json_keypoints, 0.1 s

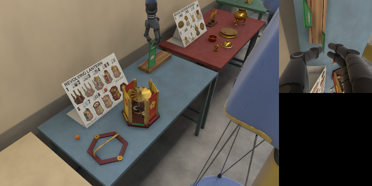R 883 -341 248, -9 0 -100, -100 -1 9, 13, tips 0 -19 176, 15 17 178, -15 16 178. Base. Camera -2 899 1078, 48 -59 -65, -78 -63 0
{"arm": {"points": [893.9, -341.8, 367.1, 899.2, -341.2, 246.1, 866.4, -341.4, 249.2], "thumb": [0.0, -18.7, 176.3], "index": [15.2, 17.1, 178.2], "middle": [-15.2, 16.5, 178.2]}, "base": [0.0, 0.0, 0.000]}

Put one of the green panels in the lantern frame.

{"arm": {"points": [894.9, -344.1, 357.3, 901.6, -343.7, 236.3, 868.8, -343.7, 239.0], "thumb": [0.0, -18.3, 176.3], "index": [15.2, 16.4, 178.1], "middle": [-15.2, 16.4, 178.3]}}
